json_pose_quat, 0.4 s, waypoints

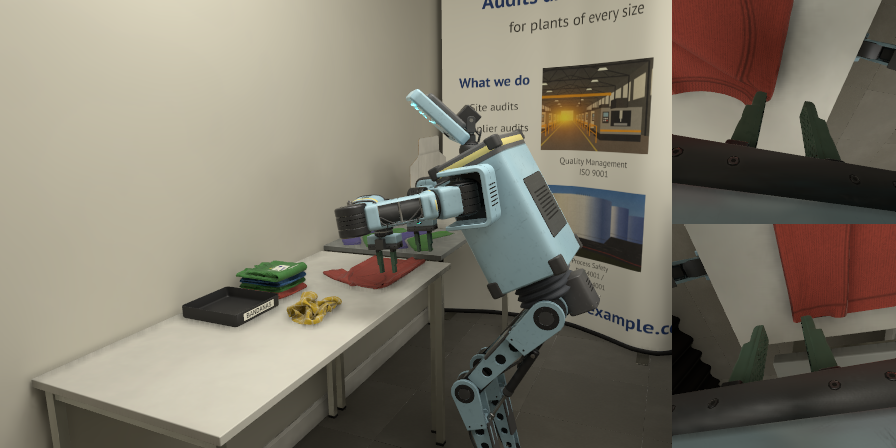R 356 -176 64, -11 0 -99, 99 1 -11, 36. L 356 162 69, -11 0 -99, -99 1 11, 36. Base. Camera -474 1923 616, 50 -85 -19, -87 -50 -4
{"right": {"position": [0.356, -0.176, 0.064], "rotation": [0.039, -0.703, -0.709, 0.037], "gripper": 0.036}, "left": {"position": [0.356, 0.162, 0.069], "rotation": [0.038, 0.703, -0.709, -0.038], "gripper": 0.036}, "base": [0.000, 0.000, 0.000]}

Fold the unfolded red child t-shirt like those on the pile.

{"right": {"position": [0.472, -0.176, 0.083], "rotation": [0.003, -0.705, -0.710, -0.001]}, "left": {"position": [0.508, 0.121, 0.088], "rotation": [0.003, 0.705, -0.709, -0.003]}}
